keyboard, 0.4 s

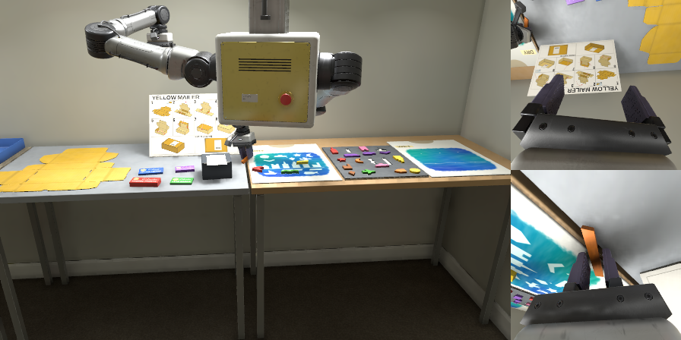R -41 588 1698, 18 98 0, -87 16 47, 23. L -398 166 1734, 0 100 0, -98 0 18, 94. Base. Camera 613, 0 36 93, 100 1 0

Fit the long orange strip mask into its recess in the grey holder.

R> x14
